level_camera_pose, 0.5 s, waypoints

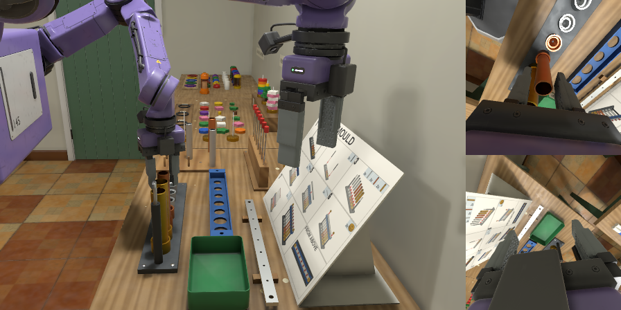R 109 169 486, 0 100 0, -64 0 -77, 94. L -151 363 784, 0 100 0, 90 0 43, 41. Base. Camera 498, 1 35 94, 100 -2 0
R527542372500600500436500423094 L462591446500600500590500543041 B500500500

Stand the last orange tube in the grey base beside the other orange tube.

L463577450500600500590500543041
